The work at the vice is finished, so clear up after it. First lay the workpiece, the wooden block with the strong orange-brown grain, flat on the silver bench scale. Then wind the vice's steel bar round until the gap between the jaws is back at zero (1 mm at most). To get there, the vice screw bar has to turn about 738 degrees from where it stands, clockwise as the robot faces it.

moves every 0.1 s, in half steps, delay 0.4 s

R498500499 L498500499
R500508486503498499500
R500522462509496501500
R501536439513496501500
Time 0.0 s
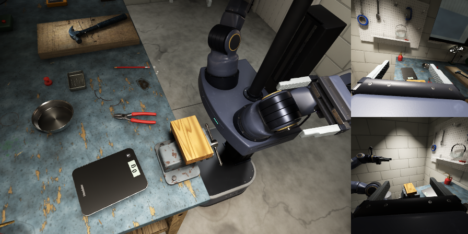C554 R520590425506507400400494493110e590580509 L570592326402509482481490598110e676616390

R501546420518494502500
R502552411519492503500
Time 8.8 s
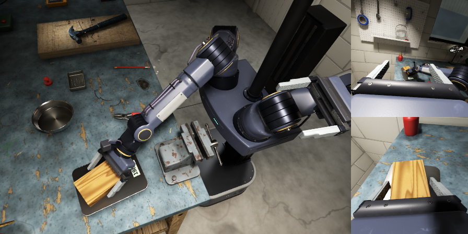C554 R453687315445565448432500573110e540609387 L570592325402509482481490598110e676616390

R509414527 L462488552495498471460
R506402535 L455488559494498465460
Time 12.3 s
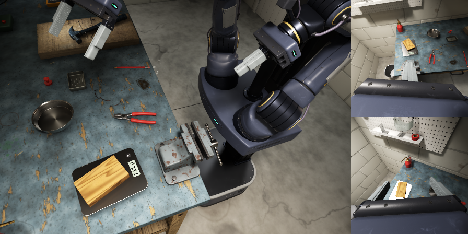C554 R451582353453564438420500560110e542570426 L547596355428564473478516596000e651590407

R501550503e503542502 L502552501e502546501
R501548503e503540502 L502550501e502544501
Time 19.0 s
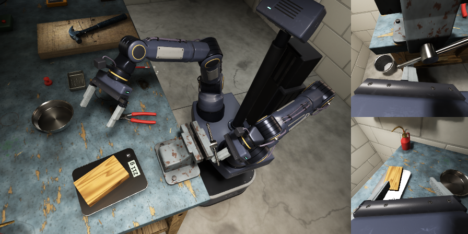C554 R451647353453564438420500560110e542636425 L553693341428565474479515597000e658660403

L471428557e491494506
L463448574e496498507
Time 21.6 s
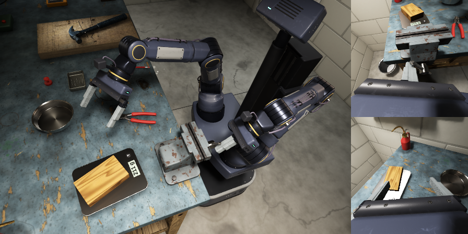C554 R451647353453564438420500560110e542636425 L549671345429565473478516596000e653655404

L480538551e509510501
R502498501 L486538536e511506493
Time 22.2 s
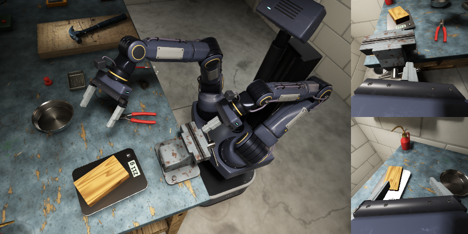C554 R451647353453564438420500560110e542636425 L540676363428564472478516596000e653657405

L503500502
hold
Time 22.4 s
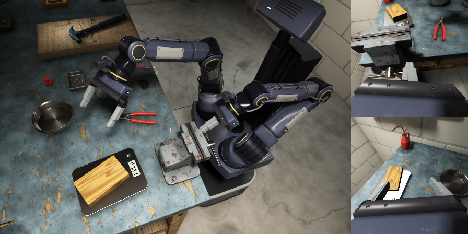C554 R451647353453564438420500560110e542636425 L539679366428564473478516596000e654658405

L503496502
L508478503
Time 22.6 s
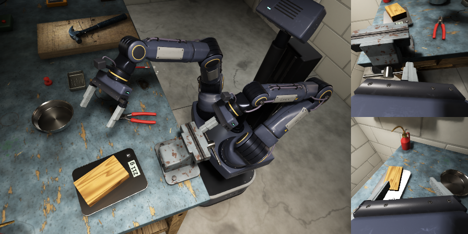C554 R451647353453564438420500560110e542636425 L539680366428564473478516596000e654658405

L513456506500500500540
L515434507500500500540
L516420505500500500540e489492507
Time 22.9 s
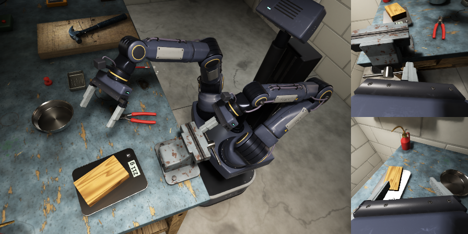C554 R451647353453564438420500560110e542636425 L539680366428564473478516596000e654658405

L514416504500500500540e485486505
L513418506500500500540e485482498
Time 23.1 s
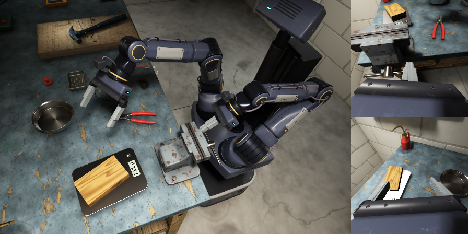C554 R451647353453564438420500560110e542636425 L540677366428564473478516596000e655658405

L510428504500500500540e486480491
L508440503498500499540e486482491
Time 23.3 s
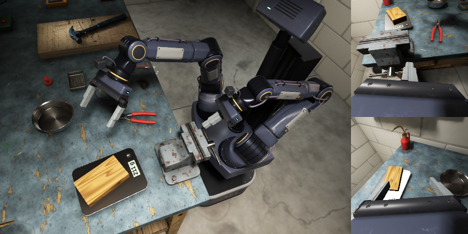C554 R451647353453564438420500560110e542636425 L542669367428564473478516596000e654658405

L506458502500500500540
L503472502500500500540
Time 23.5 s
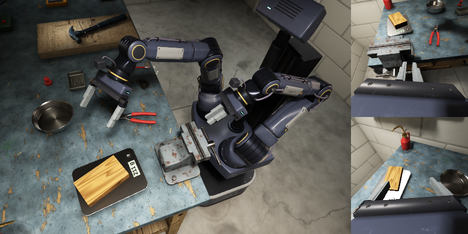C554 R451647353453564438420500560110e542636425 L543663367428564473478516596021e653657405

L502484501499500502531
hold
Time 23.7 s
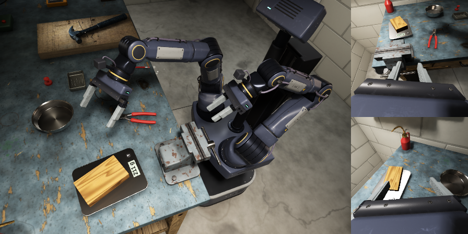C554 R451647353453564438420500560110e542636425 L544653368428564473478516596057e651654404

hold
hold
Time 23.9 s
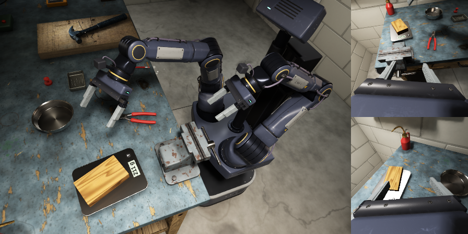C554 R451647353453564438420500560110e542636425 L545649368428565473478516596086e650653404

hold
hold
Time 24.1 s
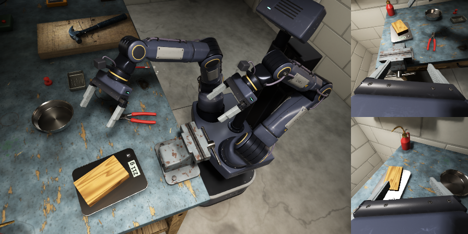C554 R451647353453564438420500560110e542636425 L545648368428564473478516596108e649652404

hold
hold
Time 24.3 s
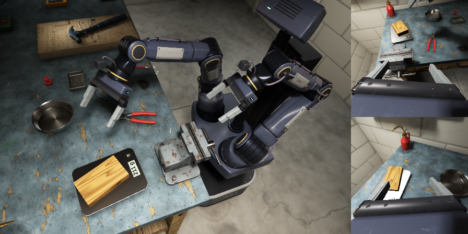C554 R451647353453564438420500560110e542636425 L545648368428564473478516596110e650653404

hold
hold
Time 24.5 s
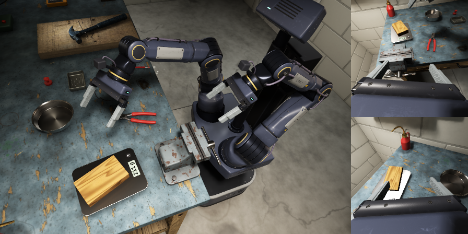C554 R451647353453564438420500560110e542636425 L545648368428564473478516596110e650653404

hold
hold
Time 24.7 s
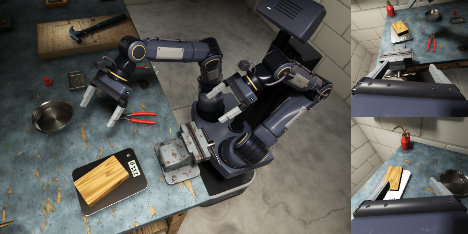C554 R451647353453564438420500560110e542636425 L545648368428564473478516596110e650653404

hold
hold
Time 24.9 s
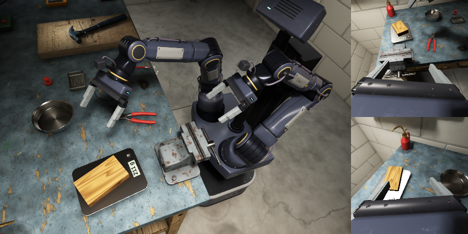C554 R451647353453564438420500560110e542636425 L545648368428564473478516596110e650653404

done
